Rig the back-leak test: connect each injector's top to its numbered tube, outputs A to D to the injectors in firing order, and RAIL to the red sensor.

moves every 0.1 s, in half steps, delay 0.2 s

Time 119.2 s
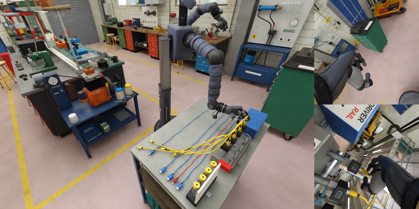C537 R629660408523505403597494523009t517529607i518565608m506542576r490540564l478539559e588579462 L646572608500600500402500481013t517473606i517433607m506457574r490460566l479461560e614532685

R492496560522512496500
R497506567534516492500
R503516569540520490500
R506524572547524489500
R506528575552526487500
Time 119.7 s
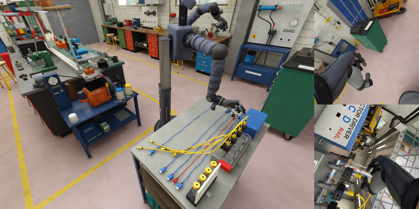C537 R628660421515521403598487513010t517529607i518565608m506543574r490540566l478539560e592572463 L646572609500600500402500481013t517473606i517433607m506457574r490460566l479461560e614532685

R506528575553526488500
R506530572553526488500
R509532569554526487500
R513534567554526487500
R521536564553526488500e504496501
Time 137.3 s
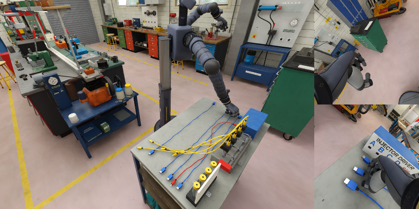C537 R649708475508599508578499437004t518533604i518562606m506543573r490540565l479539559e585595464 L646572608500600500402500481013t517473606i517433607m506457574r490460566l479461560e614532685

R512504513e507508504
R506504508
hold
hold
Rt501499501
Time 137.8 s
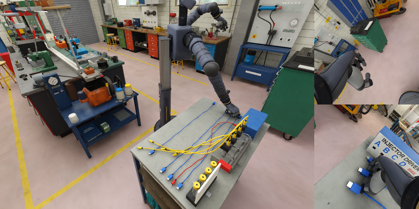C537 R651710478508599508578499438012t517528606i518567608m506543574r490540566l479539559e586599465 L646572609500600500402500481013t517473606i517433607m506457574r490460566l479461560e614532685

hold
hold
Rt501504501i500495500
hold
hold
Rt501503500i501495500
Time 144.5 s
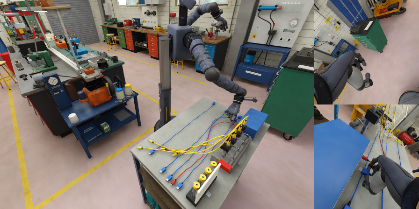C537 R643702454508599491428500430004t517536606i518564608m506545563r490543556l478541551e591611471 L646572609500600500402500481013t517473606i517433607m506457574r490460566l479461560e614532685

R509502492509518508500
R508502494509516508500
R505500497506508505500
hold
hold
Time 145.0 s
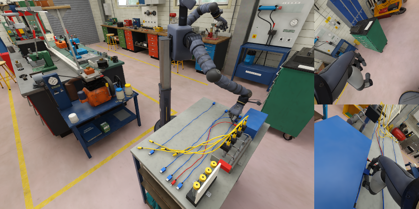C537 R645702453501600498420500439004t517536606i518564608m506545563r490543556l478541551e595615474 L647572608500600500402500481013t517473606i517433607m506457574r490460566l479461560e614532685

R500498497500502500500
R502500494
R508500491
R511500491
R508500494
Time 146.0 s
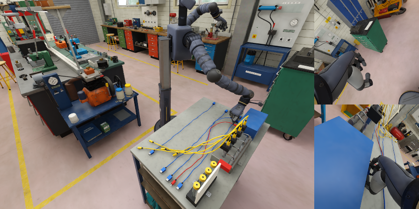C537 R645702452501600499420500440004t516536606i518565608m506545563r490543556l478541551e597616475 L646572609500600500402500481013t517473606i517433607m506457574r490460566l479461560e614532685

hold
R507498495t507526481i508467475m499494505
Rm500497508
Rm500497508
Ri508467474m500497508
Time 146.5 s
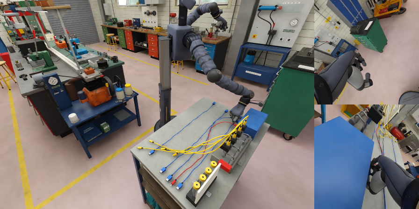C537 R646702451501600499420500440000t515537605i518563606m506542566r490543556l478541551e597616476 L646572609500600500402500481013t517473606i517433607m506457574r490460566l479461560e614532685

Rm500496507
Rm500496507
Rm500497507
hold
Rm500498508
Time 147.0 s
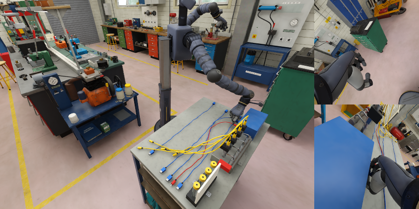C537 R646702451501600499420500440000t515537605i518563606m506536579r490543556l478541551e597616476 L646572609500600500402500481013t517473606i517433607m506457574r490460566l479461560e614532685

Rm499500510
Rm499501511
Rm499504513
Rm500505514
R509498492m500507515
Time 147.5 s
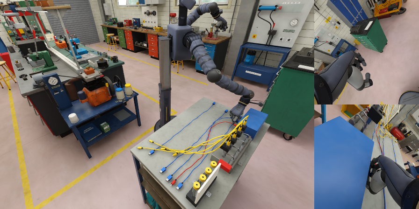C537 R646702452501600499420500440000t516537606i518564607m505532584r490543556l478541551e597616476 L646572609500600500402500481013t517473606i517433607m506457574r490460566l479461560e614532685

R512498489
R519498485
R524498479
R527498476
R529498473m501503504
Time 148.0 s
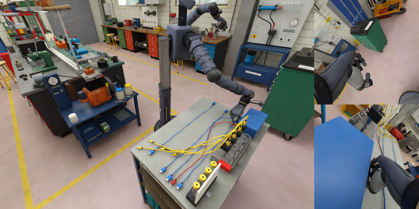C537 R646702452500600499420500440000t516538606i518564608m505531587r490543556l478541551e597616476 L645572610500600499402500481013t517473606i517433607m506457574r490460566l479461560e614532685

Rm502504505
Rm502505508
Rm501506513
Rm499508516
Rm498510517
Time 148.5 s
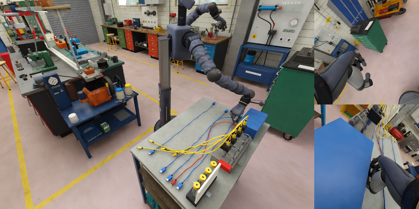C537 R646701452500600498420499441000t515538606i517565608m507532584r490543556l478541551e598617477 L645572610500600499402500482013t517473606i517433607m506457574r490460566l479461560e614532685

R524504476
R523504477
R517504481
R510504485e504490496
R504504490
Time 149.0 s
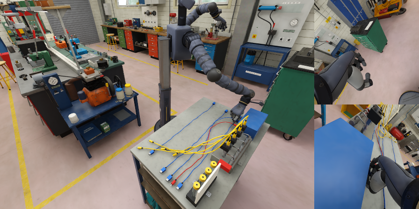C537 R647701452501600498420499440000t516539606i517565609m507533587r490543556l478541551e598617477 L645572610500600499402500481013t517473606i517433607m506457574r490460566l479461560e614532685

R498502496
R493502502
R486500509
R484498515
R485498514
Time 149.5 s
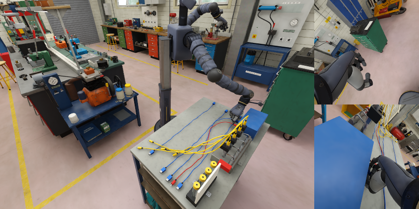C537 R645702453501600498420500440000t518539606i518565609m507534590r490543556l478541551e596614474 L647572608500600500402500481013t517473606i517433607m506457574r490460566l479461560e615532685

R491500508
R493502505
hold
hold
hold
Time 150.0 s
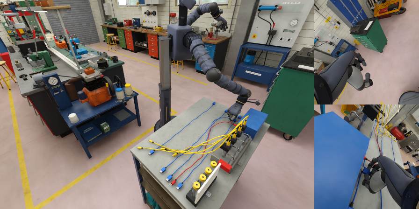C537 R642702455501600498420500440000t518539606i518565609m507534590r490543556l478541551e594613473 L646572609500600500402500481013t517473606i517433607m506457574r490460566l479461560e614531685

hold
R506498500503500503500
R512498495504498504500
R515498495504498504500
R512496495504498504500
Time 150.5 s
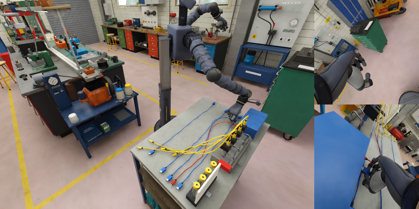C537 R643702454500600500420500440000t518539606i518565609m507534590r490543556l478541551e595614474 L646572609500600500402500481013t517473606i517433607m506457574r490460566l479461560e614531685

R508498497
hold
hold
hold
R500500497
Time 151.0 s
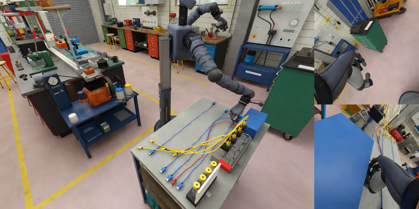C537 R645702454498600502421500439000t518539606i518565609m507534590r490543556l478541551e597615475 L646572609500600500402500481013t517473606i517433607m506457574r490460566l479461560e614531685

R502500494
R507500493
R509500492501498499500
R508498494
R507498493499500499500
hold
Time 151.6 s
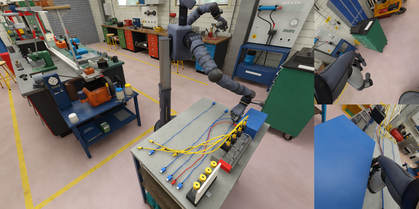C537 R647702452498600503421500439000t518539606i518565609m507534590r490543556l478541551e598615476 L646572609500600500402500481013t517473606i517433607m506457574r490460566l479461560e614531685

hold
hold
Rm497499497
Rm495498495
Rm495497495
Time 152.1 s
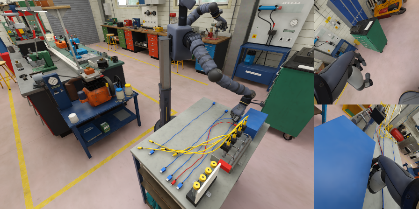C537 R647702452498600502421500439000t518539606i518565609m507534590r490543556l478541551e598615476 L646572609500600500402500481013t517473606i517433607m506457574r490460566l479461560e614532685

Rm496497498
Rm500499503
Rm504502507
hold
Rm504507505
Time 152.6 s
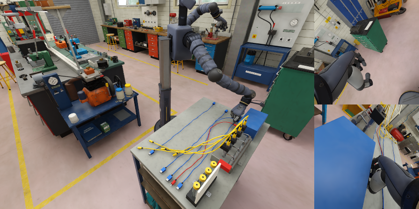C537 R647701452499600502421500439000t517539605i518565607m502530586r490543556l478541551e598615476 L646572609500600500402500481013t517473606i517433607m506457574r490460566l479461560e615532685

Rm502510507
Rm501512509
Rm498512512
Rm497511515
R505502494m496509515
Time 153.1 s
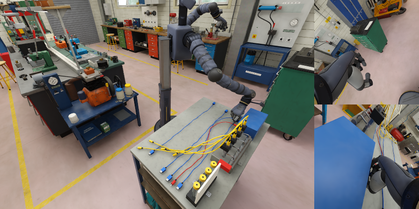C537 R647701452499600502421500439000t518539605i518566608m509535586r490543556l478541551e598615476 L646572609500600500402500481013t517473606i517433607m506457574r490460566l479461560e614532685

R508502491
R511500488
R517500483
R521500479m503496500
R525498474m505493500
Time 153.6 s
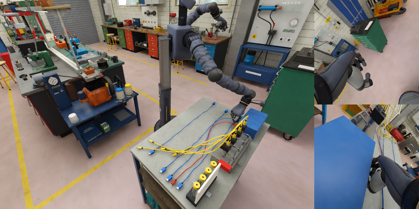C537 R647701452498600502421500439000t518540606i518566609m504535589r490543556l478541551e599616477 L646572609500600499402500481013t517473606i517433607m506457574r490460566l479461560e615532685

R527500473m506492500
Rm504494502
Rm500499505
R520502475499498501500m495505509
hold
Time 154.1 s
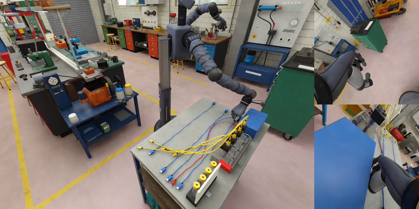C537 R648701452499600503421501439000t518539606i517566609m510528585r490543556l478541551e600617478 L645572610500600499402500481013t517473606i517433607m506457574r490460566l479461560e614532685

hold
R518500476
R520500475
R520498472
R521500470
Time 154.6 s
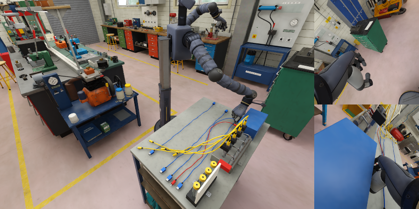C537 R649701451499600502421500439000t517539605i517567609m505528586r490543556l478541551e601617478 L645572610500600499402500481013t517473606i517433607m506457574r490460566l479461560e614532685

hold
hold
hold
hold
R521500473
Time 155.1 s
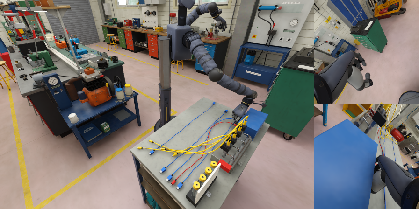C537 R649701450499600502421500439000t516540605i517567609m505528585r490543556l478541551e601617478 L645572610500600499402500481013t517473606i517433607m506457574r490460566l479461560e614531685

R522500472
R522500472m501507505
Rm501512508
Rm502512508
Rm501511512
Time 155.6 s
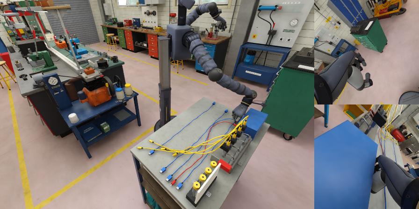C537 R649701450499600501422500438000t516540605i517567609m505529584r490543556l478541551e601617478 L645572610500600499402500481013t517473606i517433607m506457574r490460566l479461560e614532685

R518500476m499511517
R509500487503500503500m497511518
R499500499501500501500
R496500502
hold
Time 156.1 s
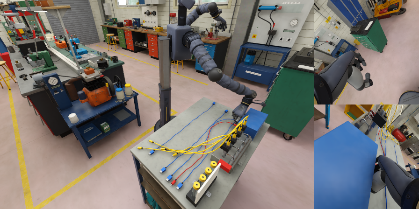C537 R649701449501600499422501437000t516541605i517568609m507533584r490543556l478541551e599615476 L646572610500600499402500481013t517473606i517433607m506457574r490460566l479461560e614532685

R499500501
hold
Rt503518486i505469480m499499501
Rt500507496i501488495m500499500
Rt499499500i499501500m500501500
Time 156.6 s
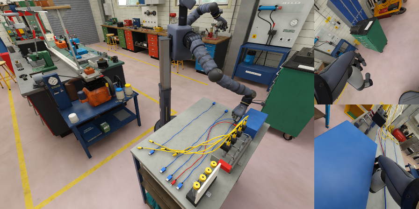C537 R649701450501600500422501437000t519540606i518567610m506535587r490543556l478541551e599615476 L646572609500600500402500481013t517473606i517433607m506457574r490460566l479461560e615532685

Rt499499500i499504500
Rt500498500i500505500m500501501
Rt500497499i500504499
Rt499482499i499510498m500503497r500500503l500500503
Rt496473503i498516509m500507490r500499504l500499503
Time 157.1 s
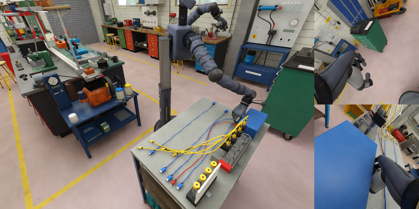C537 R649701450500600500422500438000t518537606i518570610m506535585r490543556l478541551e599615476 L646572609500600500402500481013t517473606i517433607m506457574r490460566l479461560e614531685

Rt496470512i498520516m500506492r500498507l501498506
Rt497464515i499522514m500505494r500499504l500499503
Rt498465506i501521504r500501503l500500503
Rt501476498i502515497r500500502l500500502
Rt505490496r500500502
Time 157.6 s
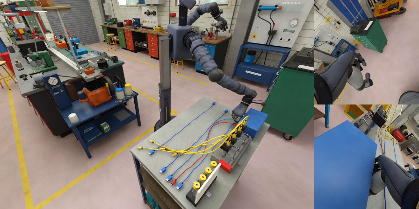C537 R649701451500600500422500438061t514494622i515596626m506543575r490541562l478540556e599616477 L646572609500600500402500481013t517473606i517433607m506457574r490460566l479461560e614532685

Rt504500500i502508497
Rt503504502i501510496r500500502l501500501
Rt501507503i501511496
Rt500509503i501511495r500499501
Rt500508503i501511495l500499501
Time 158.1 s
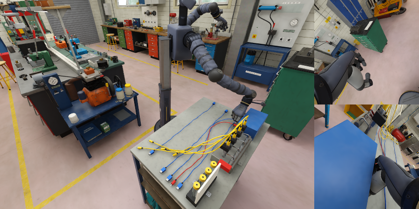C537 R649701450500600500422500438077t518480619i516601625m506543575r490541565l478540559e599616477 L646572609500600500402500481013t517473606i517433607m506457574r490460566l479461560e614532685

R495498493t501506502i500512495
R494494495t498504502
R493488496500498500500t501502501i500512495
R489478501500494500500t500501501i500512495
R488468505500488500500t501498500i500513494
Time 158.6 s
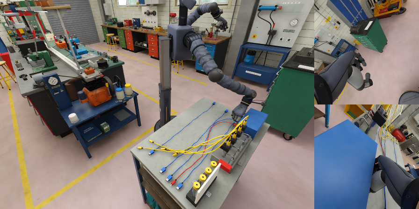C537 R649701451500600501422501437068t517490623i516603625m506543575r490540566l478539560e599615476 L647572609500600500402500481013t517473606i517433607m506457574r490460566l479461560e614532685

R485462511500480500500t500497500i500514494
R484460515501472501500t498497499i500516493
R486464522503462503500i499516493
R493474532504454501500t498500500i500503499
R499482537506446500500i500494502
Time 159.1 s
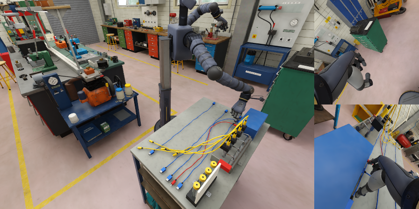C537 R647694454501600502432502426073t517488623i516609622m506543575r490540566l478539560e593608470 L647572609500600500402500481013t517473606i517433607m506457574r490460566l479461560e615531685

R502486540507442501500i500492503
R504486541507440501500
R503486542508440499500
R504486541508440499500
R507486538508440499500
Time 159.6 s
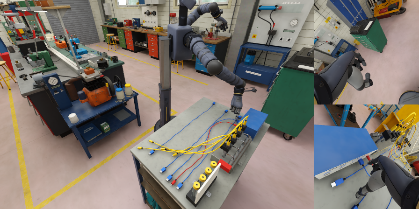C537 R647689465498600508482507402070t515488623i516602625m506543575r490540566l478539560e590592464 L647572609500600500402500481013t517473606i517433607m506457574r490460566l479461560e615532685

R509486538508440499500
R512486537508440499500
R516490533507444498500
R516498525507450498500
R518508513506458500500
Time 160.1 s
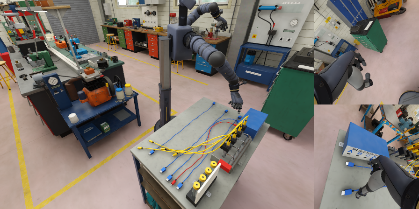C537 R649685474493599512532514406070t515488623i515602625m506543575r490540566l478539560e590582463 L646572609500600500402500481013t517473606i517433607m506457574r490460566l479461560e614532685

R520516504504466498500
R520522496503476500500
R516524490503484500500
R514520491501492499500
R507514493500496500500
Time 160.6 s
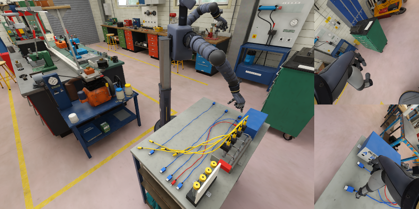C537 R654689477488598513565518426070t515488623i515602625m506543575r490540566l478539560e590583463 L646572609500600500402500481013t517473606i517433607m506457574r490460566l479461560e614532685

R503506497
R501502499
hold
hold
hold
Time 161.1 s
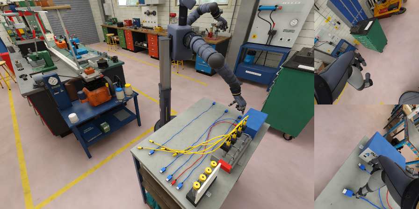C537 R656691476488598513567518428070t515488623i515602625m506543575r490540566l478539560e590585463 L646572609500600500402500481013t517473606i517433607m506457574r490460566l479461560e614531685

R500504500
R501510499
R503518497500500497500
R504524498
R503530497
R501530499
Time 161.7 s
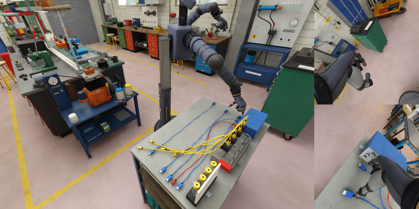C537 R656694475489598513567517428070t515488623i515602625m506543575r490540566l478539560e589590463 L646572609500600500402500481013t517473606i517433607m506457574r490460566l479461560e614532685

R499530501
R496526504
R491518510
R485508516
R481502521
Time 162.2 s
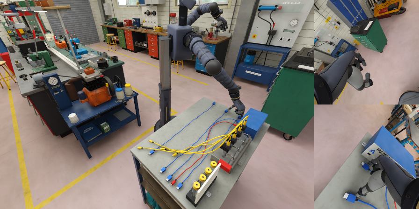C537 R656702476489599513567517428070t515488623i515602625m506543575r490540566l478539560e588597465 L646572609500600500402500481013t517473606i517433607m506457574r490460566l479461560e614532685

R480498520
R483492517
R489486512
R496478504
R500474500
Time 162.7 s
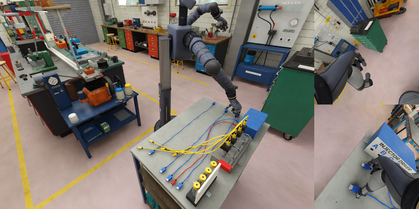C537 R652701481489599513567517428070t515488623i515602625m506543575r490540566l478539560e587595464 L646572609500600500402500481013t517473606i517433607m506457574r490460566l479461560e615532685

R501478499
R500486500
R500492500
hold
hold
